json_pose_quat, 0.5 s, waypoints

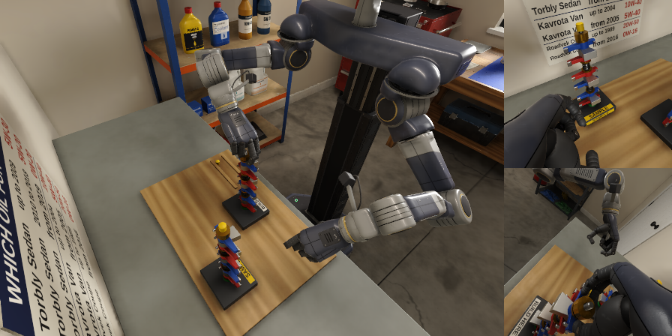R 459 8 285, 0 -1 -100, 0 100 -1, 37, tips 15 21 125, 24 73 126, 6 73 125, -10 40 65, -22 39 57. L 470 261 187, -8 -46 -88, -98 18 0, 23, tips 16 -20 106, 17 -73 107, 6 -44 74, -10 -41 66, -21 -39 60. Base. Camera 792 462 808, -43 -55 -72, -79 61 1
{"right": {"position": [0.459, 0.008, 0.285], "rotation": [0.001, 0.001, -1.000, 0.003], "gripper": 0.037, "thumb": [0.015, 0.021, 0.125], "index": [0.024, 0.073, 0.126], "middle": [0.006, 0.073, 0.125], "ring": [-0.010, 0.040, 0.065], "little": [-0.022, 0.039, 0.057]}, "left": {"position": [0.470, 0.261, 0.187], "rotation": [0.186, 0.620, -0.746, 0.156], "gripper": 0.023, "thumb": [0.016, -0.020, 0.106], "index": [0.017, -0.073, 0.107], "middle": [0.006, -0.044, 0.074], "ring": [-0.010, -0.041, 0.066], "little": [-0.021, -0.039, 0.060]}, "base": [0.000, 0.000, 0.000]}

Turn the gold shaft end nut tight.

{"right": {"rotation": [-0.001, 0.393, -0.920, 0.000], "middle": [0.007, 0.073, 0.125], "little": [-0.021, 0.039, 0.058]}, "left": {"position": [0.470, 0.262, 0.187], "thumb": [0.017, -0.020, 0.107], "middle": [0.006, -0.043, 0.074]}}
